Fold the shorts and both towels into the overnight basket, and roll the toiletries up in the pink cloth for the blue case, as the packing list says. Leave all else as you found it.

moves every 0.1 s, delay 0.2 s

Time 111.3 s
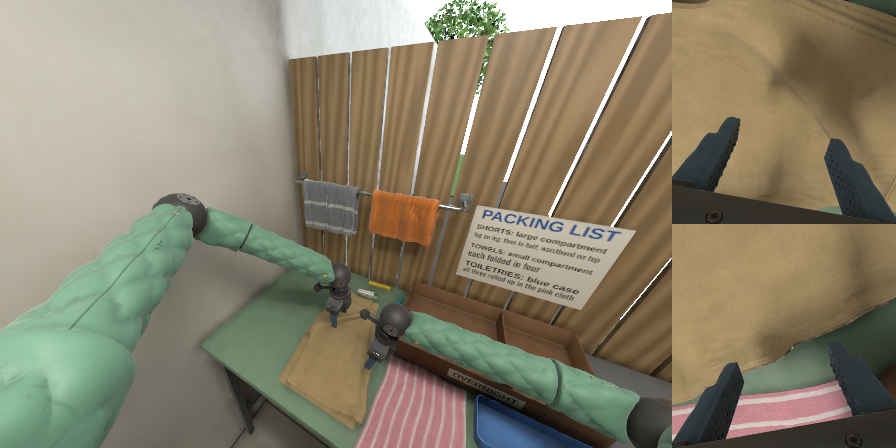C527 R533686370478597512549500587070e651627294 L504686407501600500548500588070e404558374

R498508519501500502500 L471508505e476522490
R499508517 L473508504e480520491
R499508514501500501500 L477508503500500500500
R499505513 L482505503
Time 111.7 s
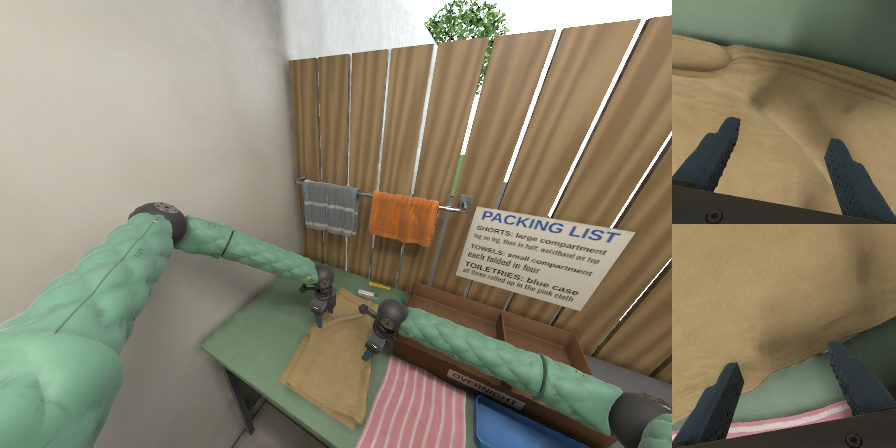C527 R532690379476596513549500587070e647628296 L491690410503600498549500587070e392563370

R500504507 L490503501500500500500
hold
L501498499
hold
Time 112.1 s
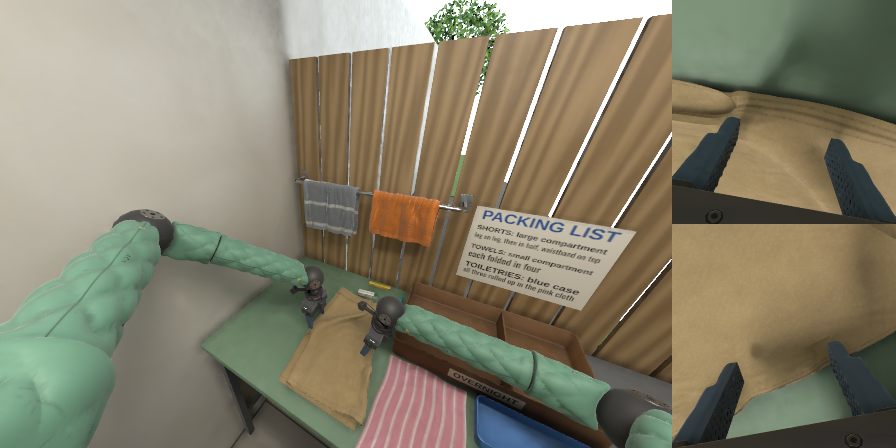C527 R532692384475596514549500587070e645629298 L483693411503600498549500587070e387565367

hold
hold
R501499499 L501499499
R502499498 L502499498
R502499498 L502498498
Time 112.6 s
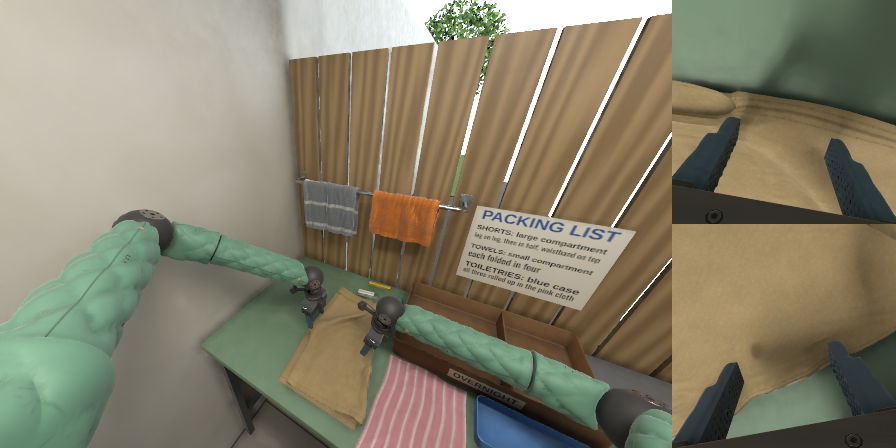C527 R532692384475596514549500587070e644629298 L483693411503600498549500587070e386565367

hold
L501498499
hold
R500501499 L501501499
